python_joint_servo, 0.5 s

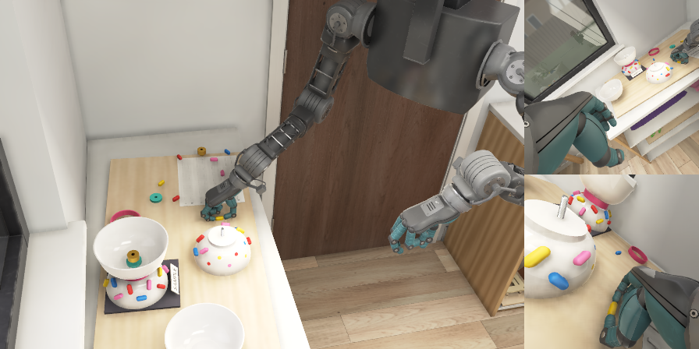R joints -4 13 -6 98 -15 -66 48, 498 -333 8, 2 -1 -100, 81 -58 2, 13, tips 17 27 106, 18 66 108, 6 43 74, -10 40 66. L joints 32 51 -22 115 66 -79 -2, 518 242 313, 0 0 -100, -77 64 0, 40, tips 15 -19 125, 23 -74 125, 6 -74 125, -10 -40 66. Torso joints 458. Base. Camera 1408 492 1183, -62 -46 -63, -62 78 4
right.servo_j([-0.064, 0.227, -0.097, 1.708, -0.263, -1.146, 0.843])
right.gripper.move(0.013)
right.move_thumb(0.017, 0.027, 0.106)
right.move_index(0.018, 0.066, 0.108)
right.move_middle(0.006, 0.043, 0.074)
right.move_ring(-0.010, 0.040, 0.066)
left.servo_j([0.554, 0.896, -0.391, 2.011, 1.159, -1.378, -0.040])
left.gripper.move(0.040)
left.move_thumb(0.015, -0.019, 0.125)
left.move_index(0.023, -0.074, 0.125)
left.move_middle(0.006, -0.074, 0.125)
left.move_ring(-0.010, -0.040, 0.066)
torso.move(0.458)
base.move(0.000, 0.000, 0.000)

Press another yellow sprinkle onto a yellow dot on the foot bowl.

right.servo_j([-0.064, 0.227, -0.096, 1.723, -0.261, -1.159, 0.838])
right.gripper.move(0.010)
right.move_thumb(0.017, 0.029, 0.105)
right.move_index(0.018, 0.062, 0.107)
right.move_middle(0.006, 0.043, 0.071)
right.move_ring(-0.010, 0.040, 0.063)
left.move_thumb(0.015, -0.019, 0.124)
left.move_middle(0.006, -0.075, 0.125)
